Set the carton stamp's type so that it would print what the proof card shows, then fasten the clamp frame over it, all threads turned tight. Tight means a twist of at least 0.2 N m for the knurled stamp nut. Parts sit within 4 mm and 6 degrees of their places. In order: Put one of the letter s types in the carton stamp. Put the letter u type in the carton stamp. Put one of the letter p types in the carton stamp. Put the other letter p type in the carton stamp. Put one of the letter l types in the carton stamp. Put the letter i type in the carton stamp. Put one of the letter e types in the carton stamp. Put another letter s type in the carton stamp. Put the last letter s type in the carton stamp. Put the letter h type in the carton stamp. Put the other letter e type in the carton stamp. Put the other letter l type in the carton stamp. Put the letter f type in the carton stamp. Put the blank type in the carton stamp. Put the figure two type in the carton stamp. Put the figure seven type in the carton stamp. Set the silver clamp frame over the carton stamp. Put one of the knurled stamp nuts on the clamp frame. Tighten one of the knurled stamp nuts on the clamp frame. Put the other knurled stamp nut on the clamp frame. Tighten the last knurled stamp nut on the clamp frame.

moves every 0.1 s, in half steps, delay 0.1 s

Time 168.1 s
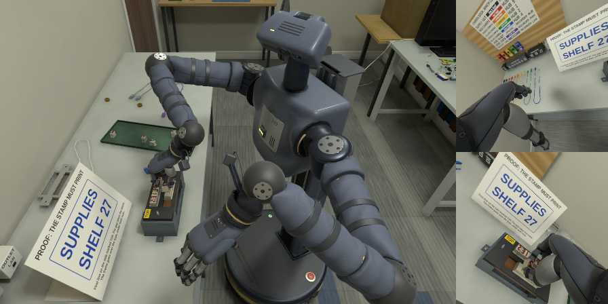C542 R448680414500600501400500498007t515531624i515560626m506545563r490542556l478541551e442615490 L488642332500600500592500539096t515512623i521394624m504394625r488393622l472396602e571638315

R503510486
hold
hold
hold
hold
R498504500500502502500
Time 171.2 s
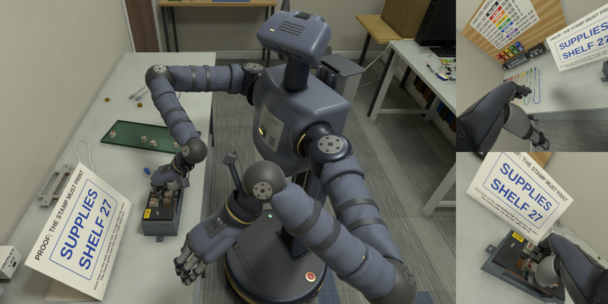C542 R448690411498600501400498505015t515526624i515568625m506544568r490541561l478540555e442621481 L487642332500600500592500539096t515512623i521394624m504394625r488393622l472396602e571638315

R500492500r500500502l500500502
R500482500m500500502r500500501
R500468502
R494458523500504502500e500470524
R481456558500508500500e495468559
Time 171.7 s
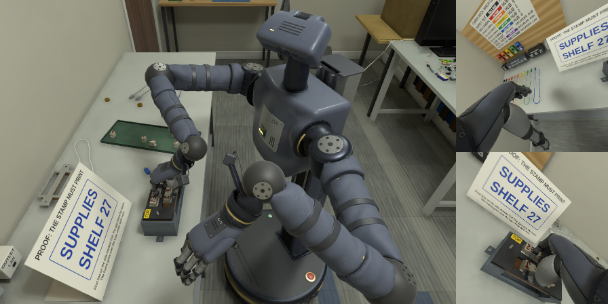C542 R448686411498600501400498505013t515527624i515567625m507543574r490540566l478539559e443619482 L487642332500600500592500539096t515512623i521394624m504394625r488393622l472396602e571638315

R470468589500510500500e492478589
R462484612500512498500e495490613
R461498622500514498500e500502625
R461500622500514500500e510502626
R461500620500514500500
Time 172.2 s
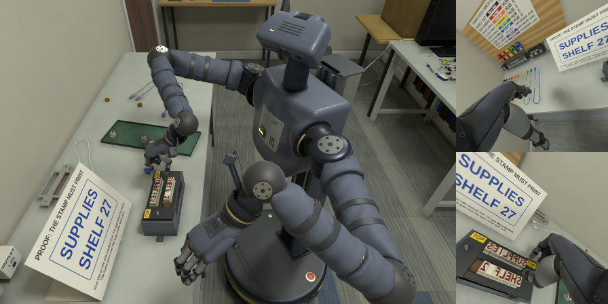C542 R440680435499600500401499514013t515527624i515567625m507543574r490540566l478539559e442615506 L487642333500600500592500539096t515512623i521394624m504394625r488393622l472396602e571638315

R461500620502514500500
R461500620502514500500
R461500620500516500500e551516620
R461502622500516498500e563516617
R461504622500516498500
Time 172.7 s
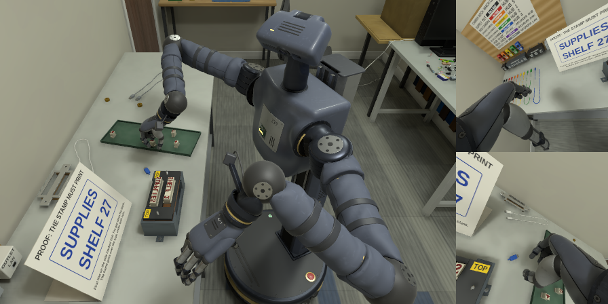C542 R429680467499600500404499527013t515527624i515567625m507543574r490540566l478539559e451619540 L487642333500600500592500539096t515512623i521394624m504394625r488393622l472396602e571638315

R463514618500514500500
R463528614500514500500
R467550600502512500500
R475570575502512500500
R486572544
